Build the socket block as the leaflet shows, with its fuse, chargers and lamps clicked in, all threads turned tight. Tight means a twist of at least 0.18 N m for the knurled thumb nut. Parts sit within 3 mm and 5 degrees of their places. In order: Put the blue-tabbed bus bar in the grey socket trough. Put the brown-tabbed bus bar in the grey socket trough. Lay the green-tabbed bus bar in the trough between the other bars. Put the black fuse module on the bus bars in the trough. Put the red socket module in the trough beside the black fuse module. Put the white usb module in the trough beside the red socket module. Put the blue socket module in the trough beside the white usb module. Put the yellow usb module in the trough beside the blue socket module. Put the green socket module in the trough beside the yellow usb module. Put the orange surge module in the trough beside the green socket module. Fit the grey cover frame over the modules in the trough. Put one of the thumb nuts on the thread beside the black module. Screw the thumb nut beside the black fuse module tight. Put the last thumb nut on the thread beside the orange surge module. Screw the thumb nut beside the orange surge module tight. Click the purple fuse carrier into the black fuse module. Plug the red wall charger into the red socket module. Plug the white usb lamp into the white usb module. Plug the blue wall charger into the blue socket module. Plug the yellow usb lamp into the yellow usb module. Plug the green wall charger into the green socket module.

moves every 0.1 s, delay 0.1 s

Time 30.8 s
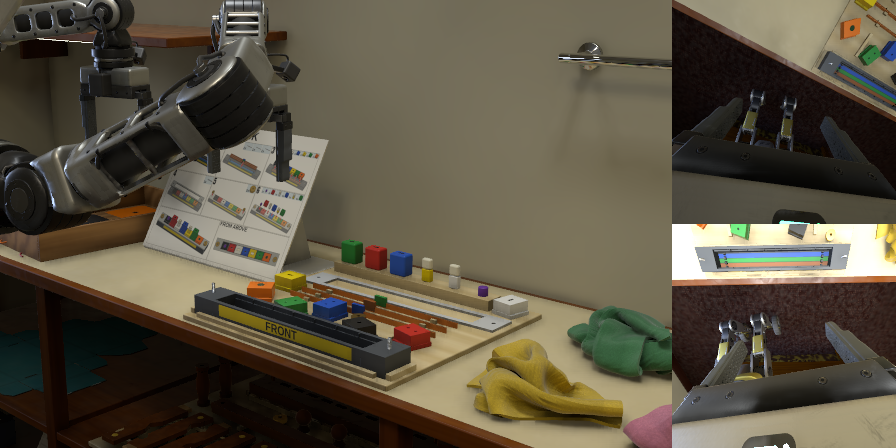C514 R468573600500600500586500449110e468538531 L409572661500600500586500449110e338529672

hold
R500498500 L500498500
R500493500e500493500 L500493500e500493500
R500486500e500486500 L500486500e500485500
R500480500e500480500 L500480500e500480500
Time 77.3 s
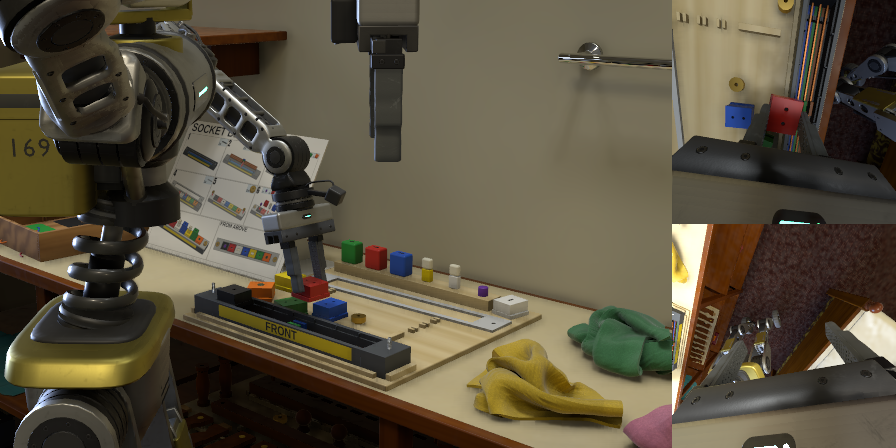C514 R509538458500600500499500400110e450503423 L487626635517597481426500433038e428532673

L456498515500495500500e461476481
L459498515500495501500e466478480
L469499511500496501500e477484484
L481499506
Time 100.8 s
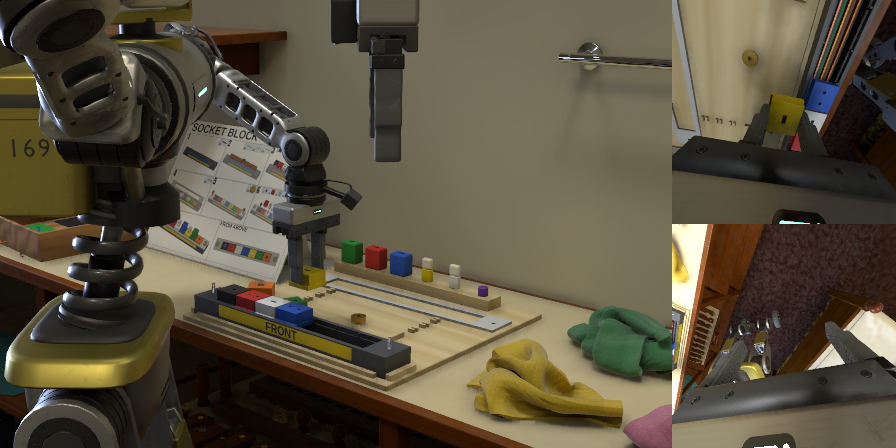C514 R509538458500600500499500400110e450503423 L489625635500600500432501427038e439536675

L509502453
L507502464
L504503478
L502502490
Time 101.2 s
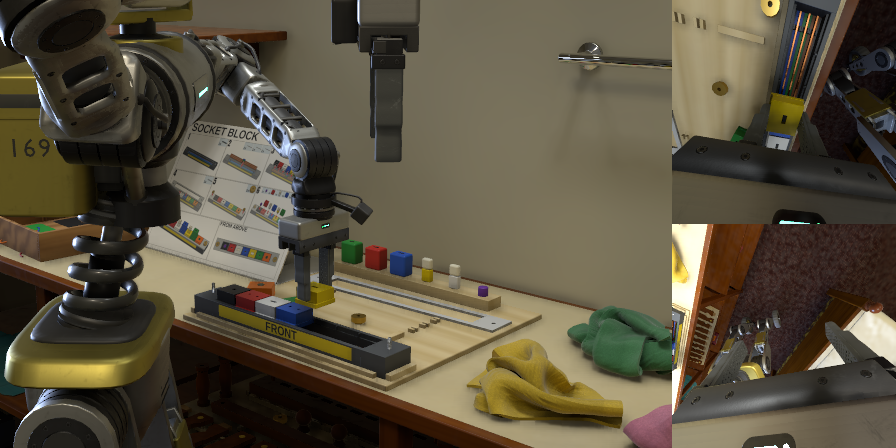C514 R509539458500600500499500400110e450503423 L491626619500600500432500427038e455541674

hold
hold
hold
L500506500500501500500
L500513500
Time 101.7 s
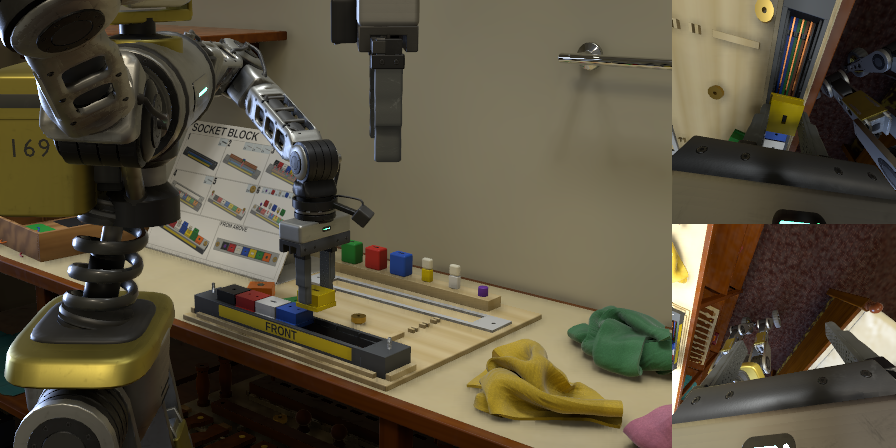C514 R509539458500600500499500400110e450503423 L492626619500600500432500427038e456542674

L500517500
L500518500
L500516500
L500512500499500500500e506501499
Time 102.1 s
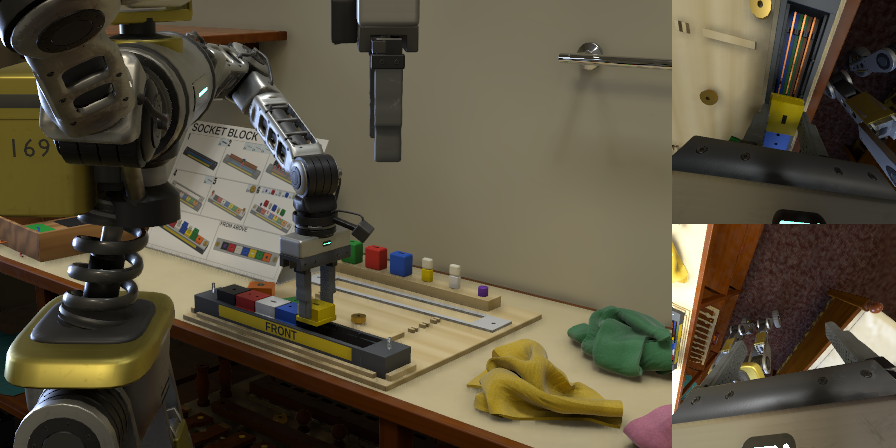C514 R509539458500600500499500400110e450503423 L492633619500600500431500427038e459544673

L500506500
L500502500500500500500
hold
hold
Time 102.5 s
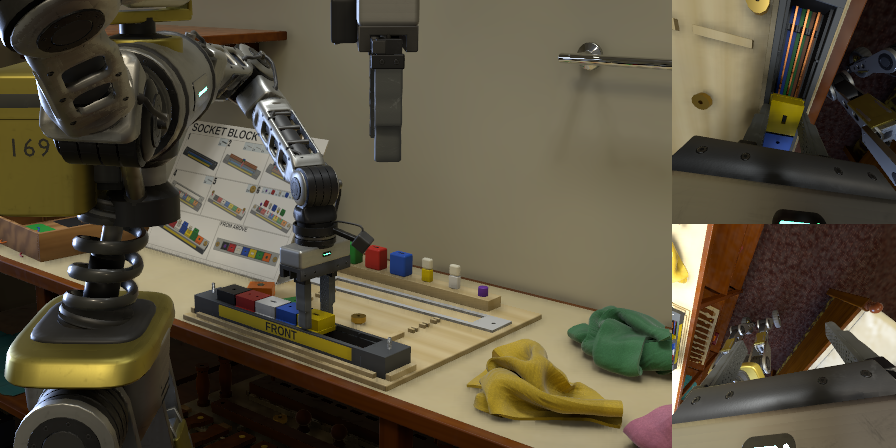C514 R509539458500600500499500400110e450503423 L492636619500600500432500427038e461544673

L500500500500500500512
hold
hold
hold
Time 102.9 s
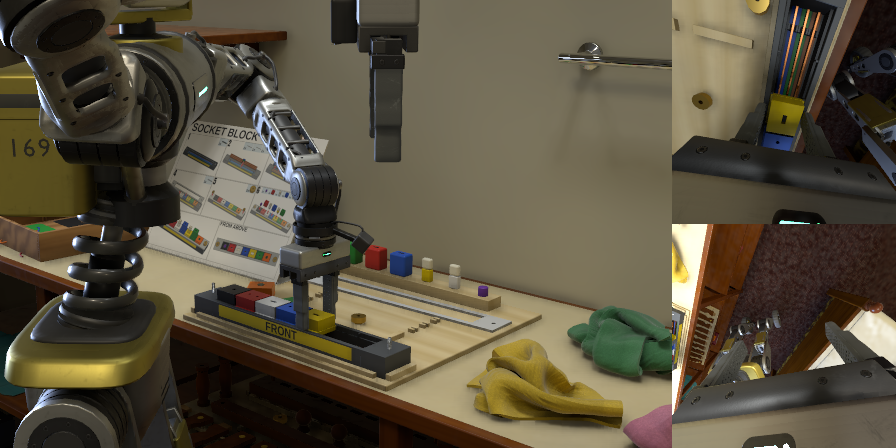C514 R509539458500600500499500400110e450503423 L492636619500600500432500427050e461544673

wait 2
L500496500
L500492500
L500490500
L500489500500499500500
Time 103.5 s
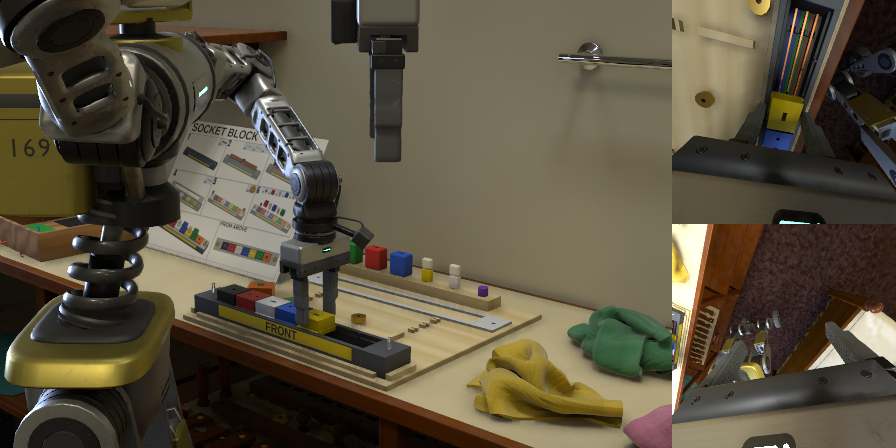C514 R509539458500600500499500400110e450503423 L492634619500600500432500427050e460544673

L499489504500496500500
L497491509500491500500
L494493517500483500500
L492495525500476500500
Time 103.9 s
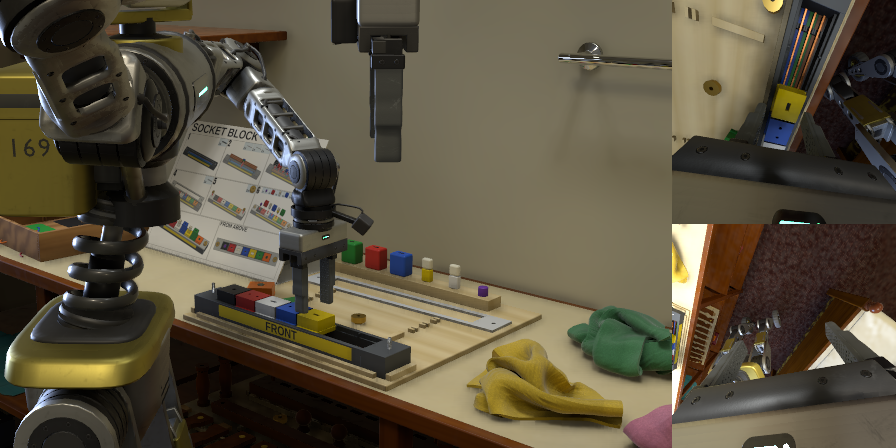C514 R509539458500600500499500400110e450503423 L490629623500600500443500418050e452541674

L491497529500472500500
L490498531500470500500
L490500531500470500500
L490502530500470500500
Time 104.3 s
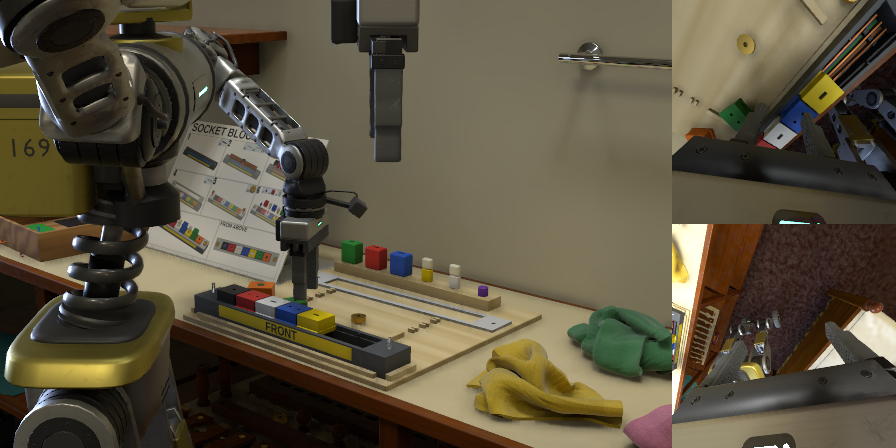C514 R509539458500600500499500400110e450503423 L487628634500600500478500402050e441537675

L491504530500470500500e475497497
L490506530500470500500
L490509530500471500500
L491511528500474501500
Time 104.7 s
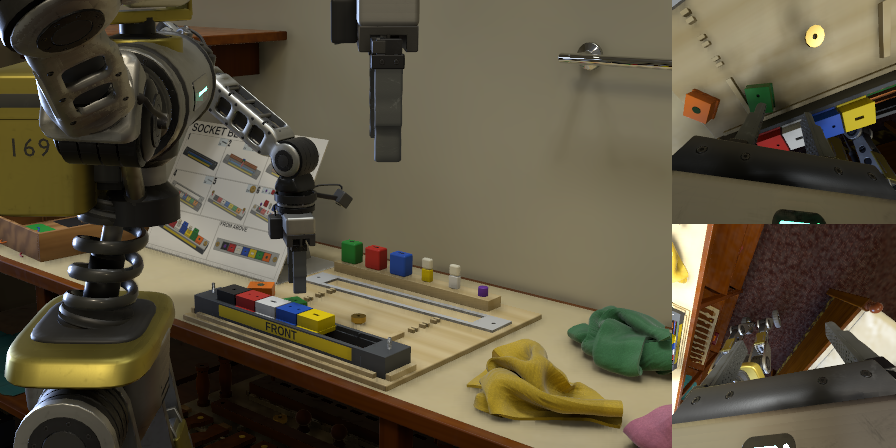C514 R509539458500600500499500400110e450503423 L483630648500600500523500403050e430534674

L494511520500481501500
L496509512500488500500
L498506506501494500500
L499502502
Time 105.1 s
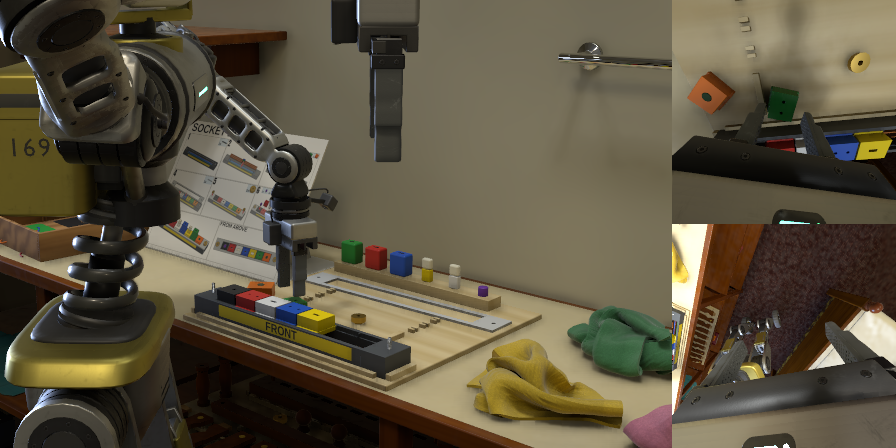C514 R509539458500600500499500400110e450503423 L480634655500600500548500412050e427534673

hold
hold
L500512500
L500524500
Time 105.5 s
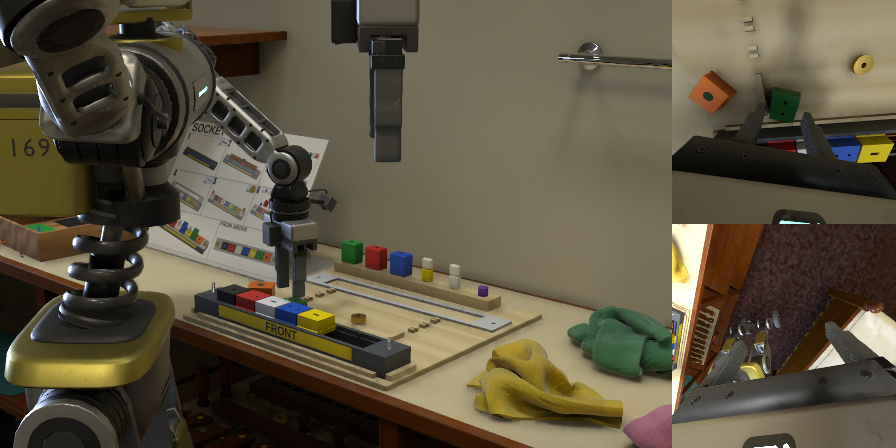C514 R509539458500600500499500400110e450503423 L480635656500600500548500412050e428534673

L500521500
L500510500
L500503500
L500501500
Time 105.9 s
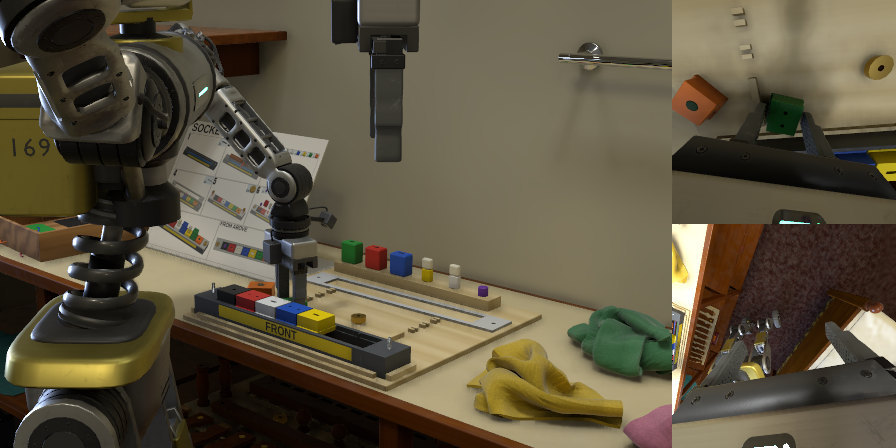C514 R509539458500600500499500400110e450503423 L480642656500600500548500412050e434535674

hold
L500500500500500500483
hold
hold
hold
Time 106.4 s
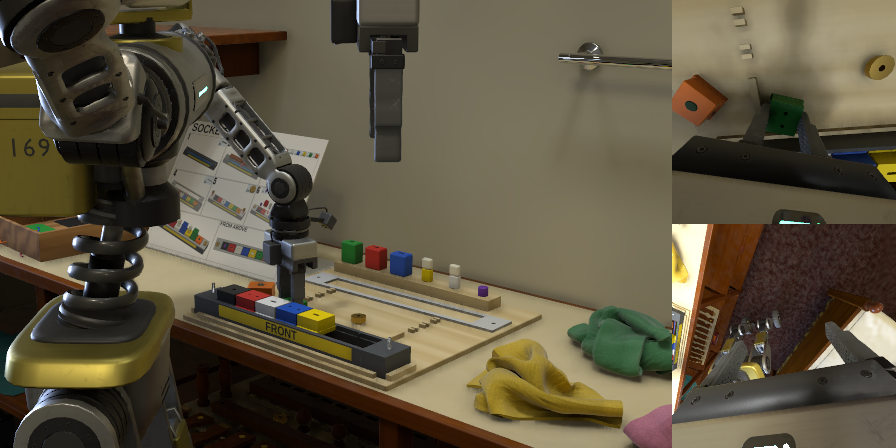C514 R509539458500600500499500400110e450503423 L480643656500600500548500412038e434535674

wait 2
L500489500
L500477499
L502470495500504499500e478495495
L505469489500509500500e483496496
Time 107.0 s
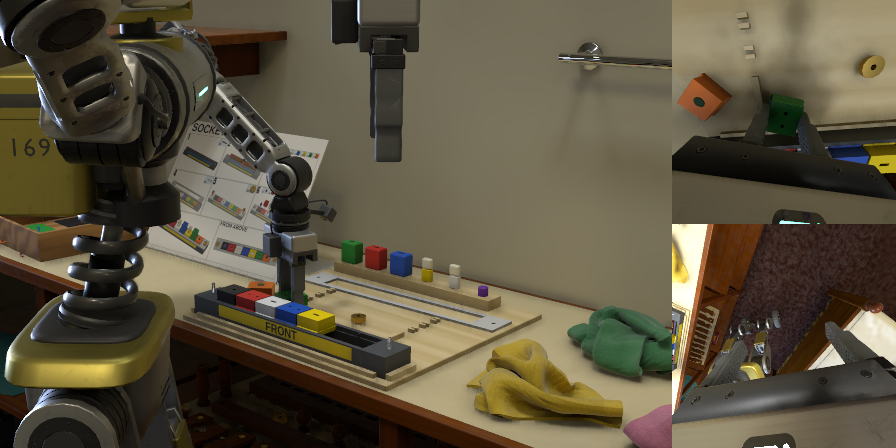C514 R509539458500600500499500400110e450503423 L480638656500600500548500412038e430534674

L510473479500517500500e497500499
L514478469500524500500e511502502
L518484464500528500500e524506505
L518490463500530501500e531509506
